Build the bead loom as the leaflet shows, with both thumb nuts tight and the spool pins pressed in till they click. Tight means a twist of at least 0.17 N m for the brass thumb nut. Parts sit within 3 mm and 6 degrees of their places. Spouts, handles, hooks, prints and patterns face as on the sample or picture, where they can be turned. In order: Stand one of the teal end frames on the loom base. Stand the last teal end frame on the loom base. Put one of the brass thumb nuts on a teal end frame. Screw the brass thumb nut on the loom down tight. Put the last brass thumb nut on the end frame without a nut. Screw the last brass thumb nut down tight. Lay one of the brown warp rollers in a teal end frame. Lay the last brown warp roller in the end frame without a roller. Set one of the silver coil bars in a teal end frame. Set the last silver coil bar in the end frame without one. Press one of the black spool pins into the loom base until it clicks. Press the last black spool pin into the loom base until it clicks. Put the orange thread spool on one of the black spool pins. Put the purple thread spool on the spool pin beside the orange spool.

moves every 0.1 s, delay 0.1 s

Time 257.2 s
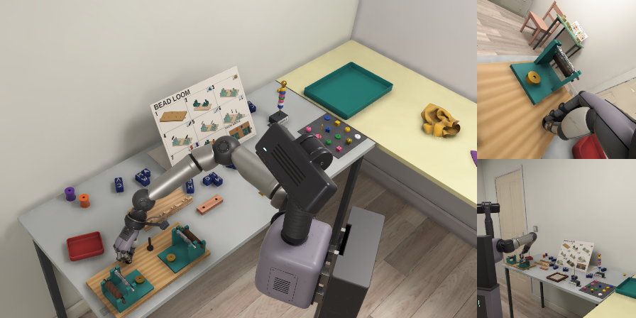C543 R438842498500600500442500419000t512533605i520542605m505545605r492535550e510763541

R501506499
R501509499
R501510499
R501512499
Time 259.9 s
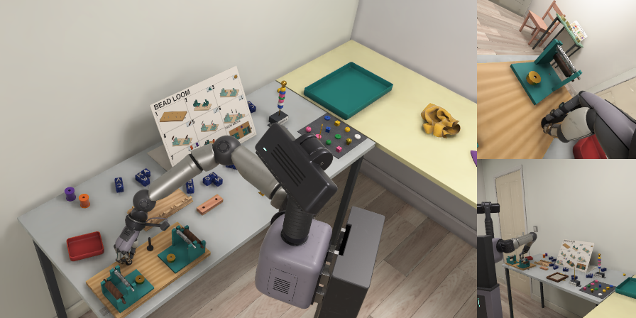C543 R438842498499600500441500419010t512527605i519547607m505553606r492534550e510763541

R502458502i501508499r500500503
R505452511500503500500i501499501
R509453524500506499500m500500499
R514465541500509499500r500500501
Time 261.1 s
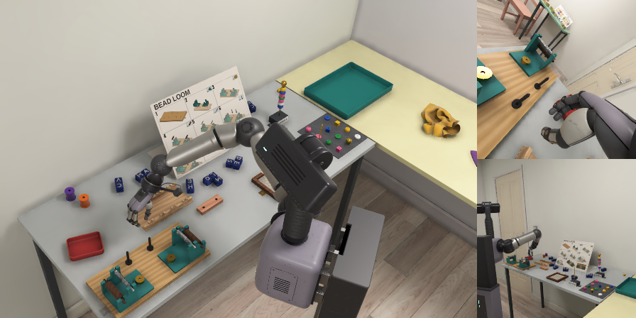C543 R445829526500600499427499432022t513522604i520557605m505556605r492534555e527755553

hold
hold
hold
B503500504
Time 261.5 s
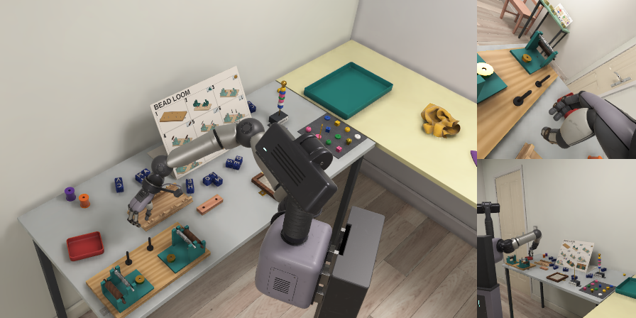C543 R445830527500600500426499432022t513522604i520557605m505556605r492534555e527755554

B511500517
B523499534
B534499549
B542500560
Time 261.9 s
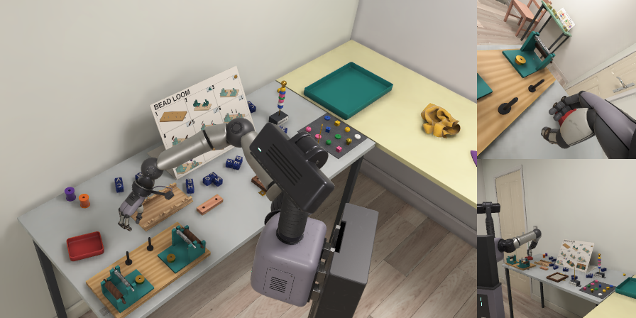C543 R438829522499600500430499429022t513522604i520557605m505556605r492534555e518755553

B545500565
B544500565
R501499499501500500500 B539500558
R502498499 B532500546
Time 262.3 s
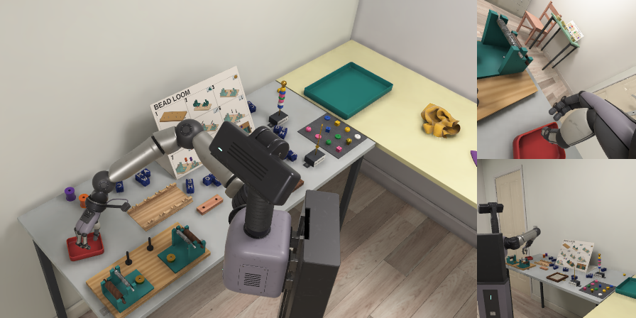C543 R406830501500600499446500416022t513522604i520557605m505556605r492534555e483755549

B521500530
B508500513
hold
hold
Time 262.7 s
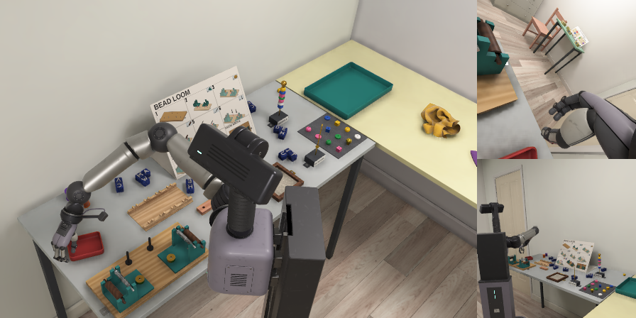C543 R395830492500600500453500412022t513522604i520557605m505556605r492534555e464755544

hold
hold
hold
hold
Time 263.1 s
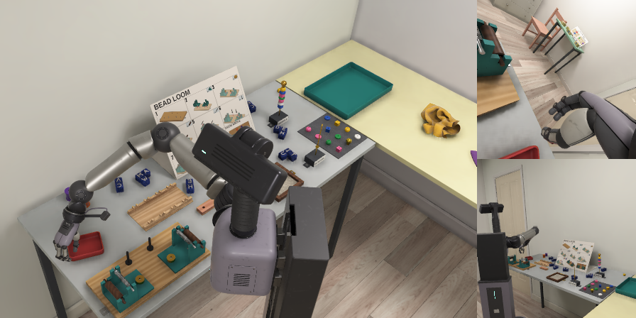C543 R396830492500600500452500412022t513522604i520557605m505556605r492534555e465755544

hold
R501499510500502500500t500495500i500505500m500505500
R499499522500505500500t500486500i500513500m500514500
R498499541500508500500
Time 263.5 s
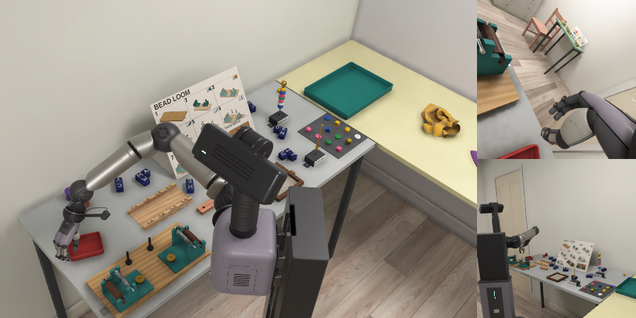C543 R396830493500600500451500413027t513520604i520559605m505559605r492534555e465755544

R498499555500511500500
R498499566500513500500t500496500
R498499570500514500500
R497499572500514500500i500501500
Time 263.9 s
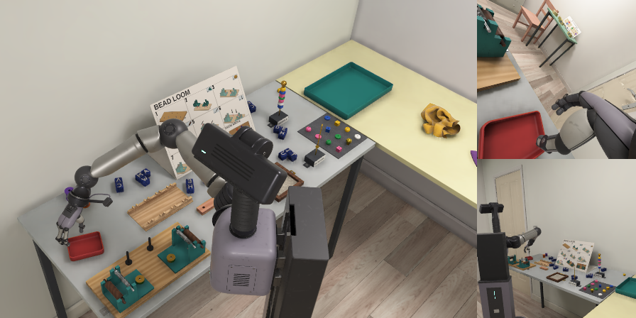C543 R394830511500600500441500419049t512508604i520570605m505570605r492534555e470757550

R497499571501514500500
R497499572501514500500
R497500572501514500500
R498502571500514500500
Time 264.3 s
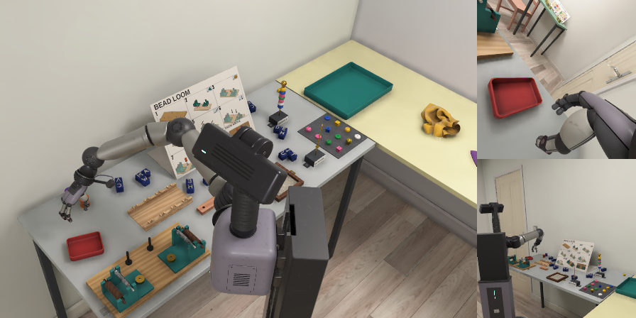C543 R392830535500600500429500429050t512508604i520570605m505570605r492534555e475759555

R498504568500513500500
R498509556500512500500
R498513540501509501500
R499512523501506500500
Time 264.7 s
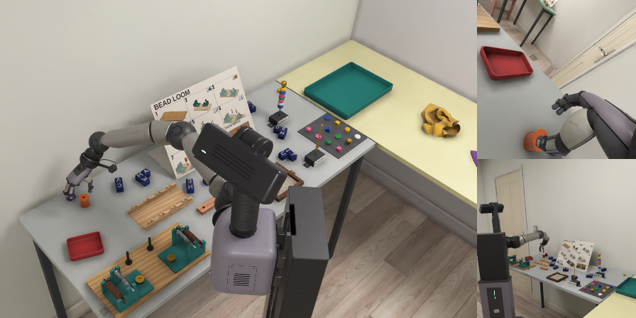C543 R390832556500600499420500440050t512508604i520570605m505570605r492534555e476764557

hold
hold
hold
hold
hold
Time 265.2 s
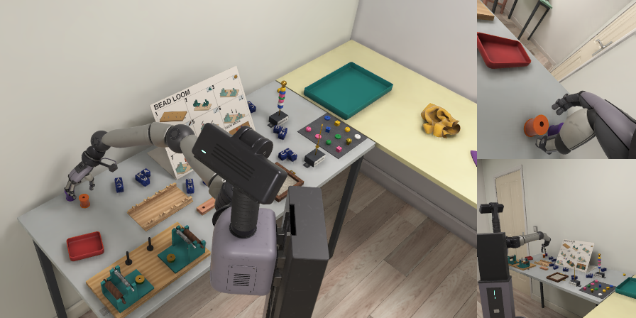C543 R390835560500600500417500444050t512508604i520570605m505570605r492534555e475767556

hold
R501499498
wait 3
R501504499t500504500i500496500m500497500
R501510499t500505500i500498500m500498500r500500499
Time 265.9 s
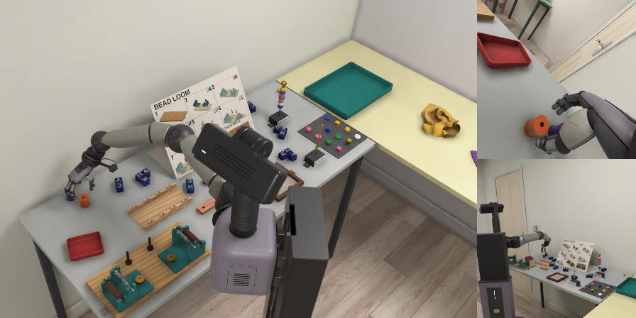C543 R390835560500600500417500444049t512508604i520570605m505570605r492534555e475767556

R501518499t500503500i500497500m500497500r499500500
R500522498t500503500
R501522498t500505500i500497500m500498500r500500498
R500518499500500501500t500500501i500499500m500499500r501500500
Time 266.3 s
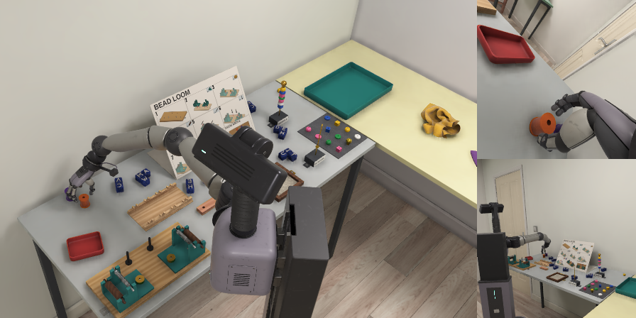C543 R390841560500600500417500444042t513512604i520567605m505567605r491534555e474769556

Rt500499500
R501505499i500501500r500500501
hold
Rt500499500
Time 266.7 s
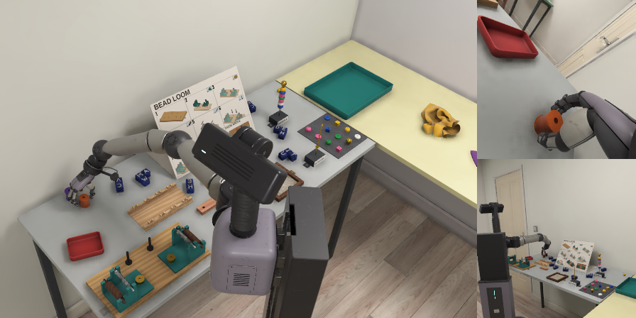C543 R390845560500600500418500443041t513513604i520566605m505567605r492534555e473772555

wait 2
Rt500505500i500495500m500495500
R500499500500501500500
Rt500505500i500495500m500495500
Rt500504500i500495500m500495500
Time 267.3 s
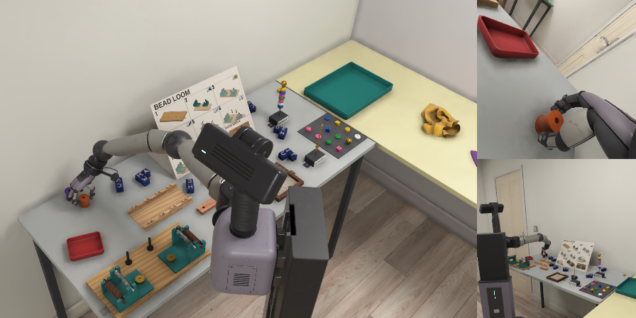C543 R390845560500600500417500444036t512515604i520563605m505563605r492534555e473772555

R501499499t500504500i500495500m500496500
Rt500504500i500495500m500496500
Rt500504500i500495500m500496500
Rt500499500i500497500m500496500
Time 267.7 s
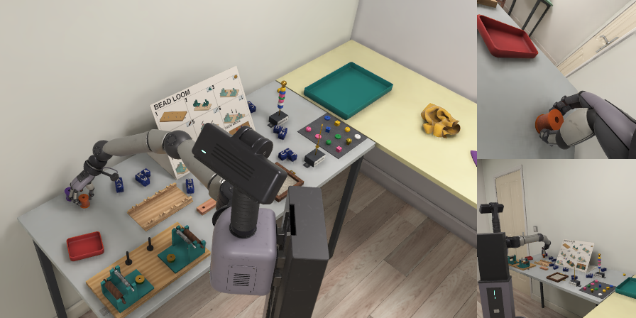C543 R390845560500600500417500444026t513519605i520558605m505558605r492534555e473772555

Rt500501500i500499500m501500500
R501497498500499500500t500506498i499498499m500499499
R503490495500497500500t501512498i499497499m500498499r500500498
R507481489500494500500t501513497i499495498m500495498
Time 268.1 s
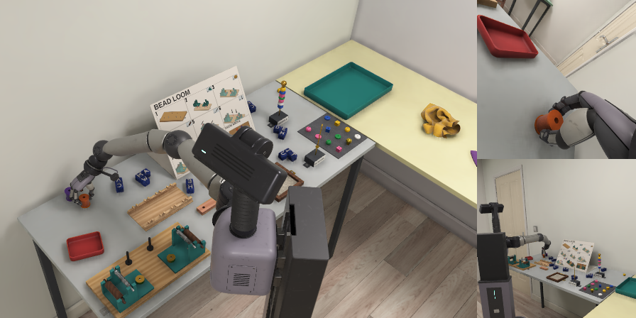C543 R390845560500600500417500444025t512519605i520556605m505557605r492534555e473772555

R514468480500488500500i499494499r500500497e517482511
R521457470500483500500m500494498
R526450463500479500500r500500498
R529449459501477500500r500500498
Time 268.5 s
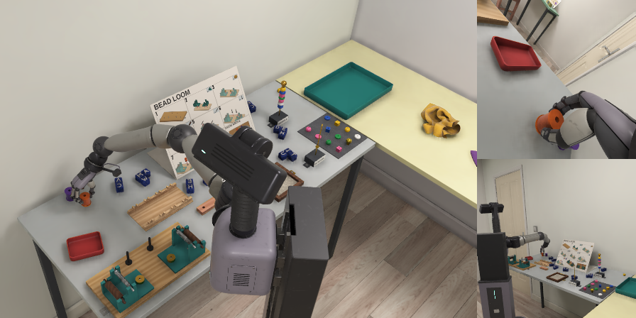C543 R393838556500600500422500437023t513521604i520556605m505557605r492534553e478767558

R532454456501476500500
R534460453500475500500r500500498
R536469449500475499500
R538477446500475499500r500501498
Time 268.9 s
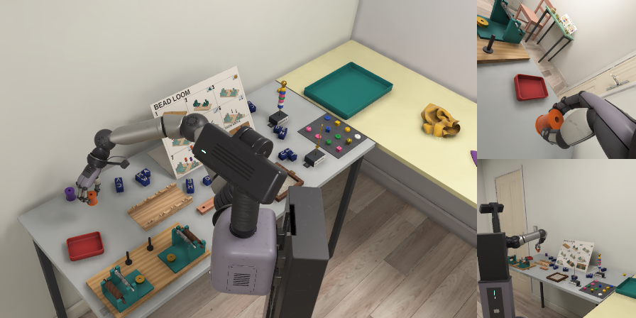C543 R404821542499600500443500418023t513521604i520556606m505557605r492534550e487759562

R539486443500475499500
R541492442500476500500
R541496441500476500500
R541498441500476500500r500501499e505501502
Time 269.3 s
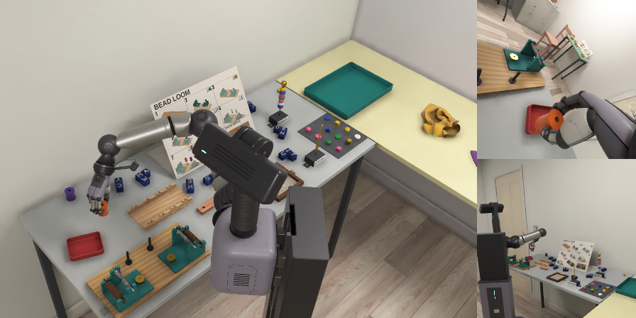C543 R417816525500600500468500405023t513521604i520556606m505557605r492535548e492757564

R541500441499477499500
R540502443499477499500
R533506453499481499500
R524509465500485500500
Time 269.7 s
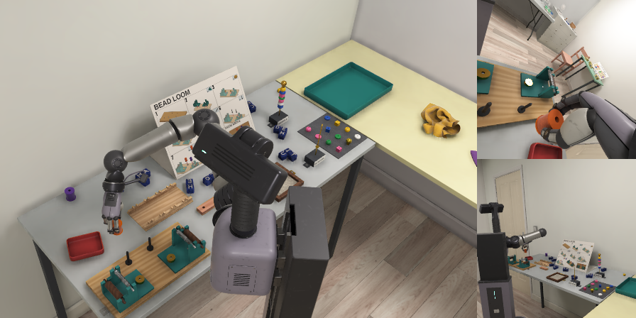C543 R429815509499600500491500400023t513521604i520556606m505557605r492536547e493757564

R514509480500491500500
R507505490
hold
hold
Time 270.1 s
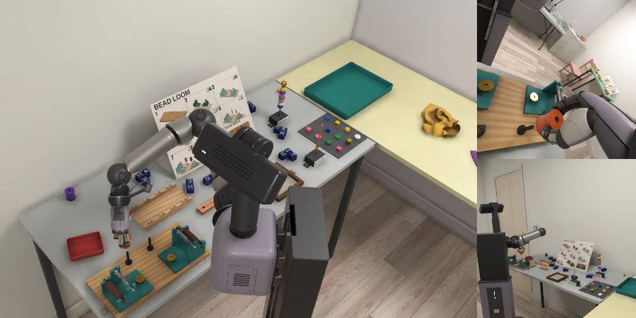C543 R437818498500600500507500400023t513521604i520556606m505557605r492536547e490756563

hold
R500508499
R499516499
R499522500
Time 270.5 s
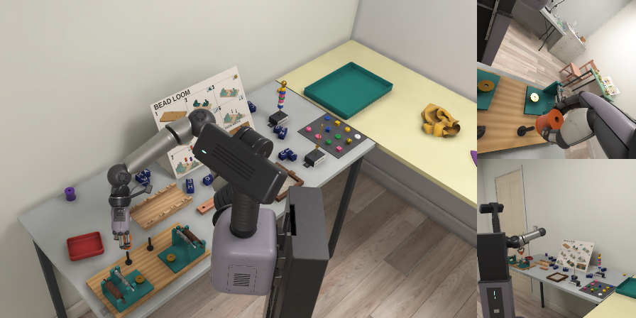C543 R437820498500600500507500400023t513521604i520556606m505557605r492536547e490756563

R500523499
R500520499
R501515499
R500509499
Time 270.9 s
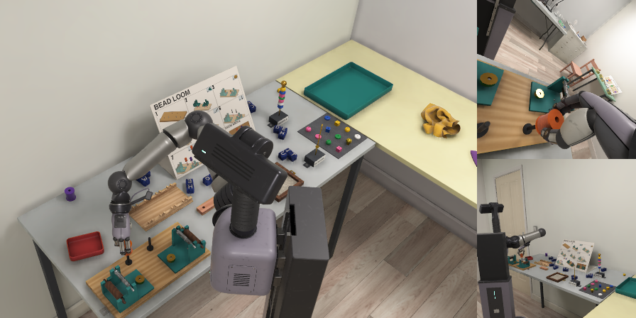C543 R437827498500600500507500400023t513521604i520556606m505557605r492536547e488758563

hold
R500501499
hold
hold
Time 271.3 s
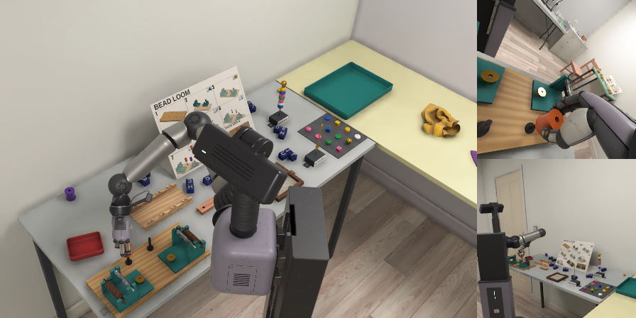C543 R437829498500600500507500400023t513521604i520556606m505557605r492536547e487758562

R501508499
R501516499
R501525499
R500527499
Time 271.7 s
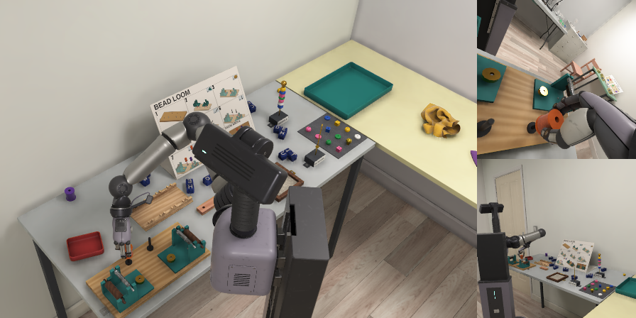C543 R437831498500600500507500400023t513521604i520556606m505557605r492536547e487759562

R501524499
R501518499
R501511499500500500500
hold
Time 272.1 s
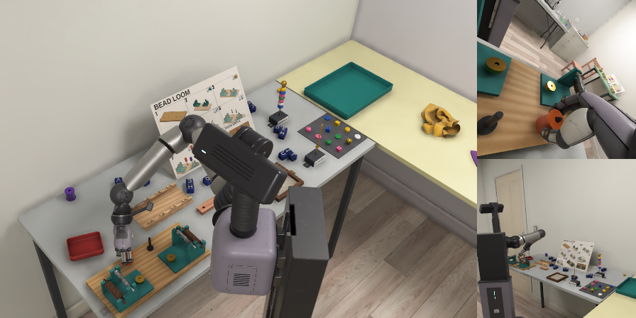C543 R437839498500600500507500400023t513521604i520556606m505556605r492536547e484761561

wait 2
Rt501508499i500495499m499496499
R500500499t500503500i500498500m500499500
Rt500499500i500501500m500501500
Rt500498500i500503500m501502500
Rt500497500i500504500m500504500
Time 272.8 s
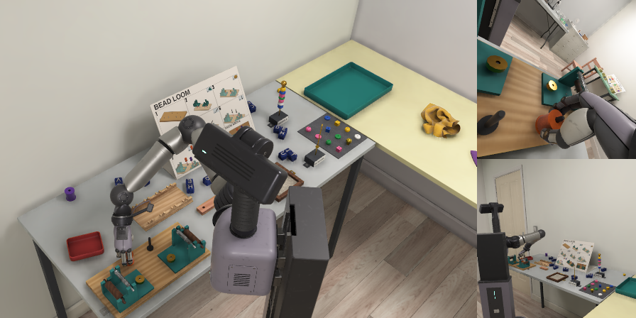C543 R437840498500600500507500400025t512519605i520557606m505557605r492536547e484761561

Rt500496500i500505500m500505500
Rt500489500i500512500m500511500r500499503
R500498499t500491500r500498505
R500489499m500507500r500498506
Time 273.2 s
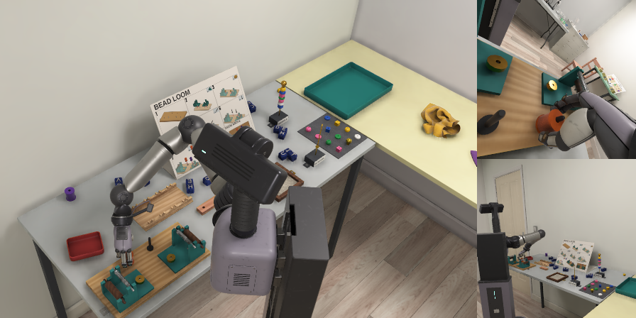C543 R437840498500600500507500400040t512513605i520566606m505566605r492535549e483761561

R499478500500501500500r500499505
R494468507500507500500
R486465518500514500500
R474473532500524500500r500500501
